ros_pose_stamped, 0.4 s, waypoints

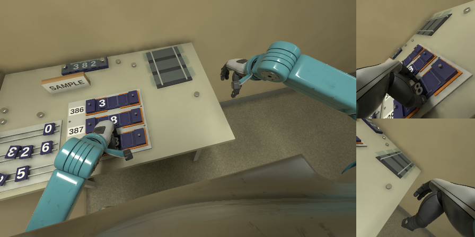R 455 -289 98, 0 0 -100, 100 0 0, 66, tips 15 6 125, 21 87 125, 4 87 125. L 378 140 29, 2 1 -100, -100 1 -2, 26, tips 14 -18 124, 15 -74 126, 6 -43 70. Base. Camera 134 -17 556, 46 -12 -88, -25 -97 0
right_pose: {position: {x: 0.4554, y: -0.2888, z: 0.0977}, orientation: {x: 0.706, y: 0.708, z: -0.001, w: 0.001}}
right_gripper: {position: 0.0661}
right_thumb: {thumb_x: 0.0150, thumb_y: 0.0060, thumb_z: 0.1245}
right_index: {index_x: 0.0209, index_y: 0.0873, index_z: 0.1255}
right_middle: {middle_x: 0.0037, middle_y: 0.0870, middle_z: 0.1254}
left_pose: {position: {x: 0.3775, y: 0.1398, z: 0.0294}, orientation: {x: -0.703, y: 0.711, z: -0.004, w: 0.009}}
left_gripper: {position: 0.0257}
left_thumb: {thumb_x: 0.0143, thumb_y: -0.0180, thumb_z: 0.1240}
left_index: {index_x: 0.0150, index_y: -0.0740, index_z: 0.1258}
left_middle: {middle_x: 0.0062, middle_y: -0.0434, middle_z: 0.0699}
base: {forward: 0.0000, left: 0.0000, turn_left: 0.000}

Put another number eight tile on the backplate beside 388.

right_pose: {position: {x: 0.4554, y: -0.2881, z: 0.0978}, orientation: {x: 0.706, y: 0.708, z: -0.001, w: 0.001}}
right_gripper: {position: 0.0668}
right_thumb: {thumb_x: 0.0150, thumb_y: 0.0058, thumb_z: 0.1246}
right_index: {index_x: 0.0209, index_y: 0.0880, index_z: 0.1255}
right_middle: {middle_x: 0.0038, middle_y: 0.0869, middle_z: 0.1254}
left_pose: {position: {x: 0.3771, y: 0.1399, z: 0.0287}, orientation: {x: -0.703, y: 0.711, z: -0.004, w: 0.009}}
left_gripper: {position: 0.0301}
left_thumb: {thumb_x: 0.0143, thumb_y: -0.0148, thumb_z: 0.1242}
left_index: {index_x: 0.0149, index_y: -0.0773, index_z: 0.1257}
left_middle: {middle_x: 0.0062, middle_y: -0.0434, middle_z: 0.0707}
base: {forward: -0.0004, left: 0.0002, turn_left: 0.000}
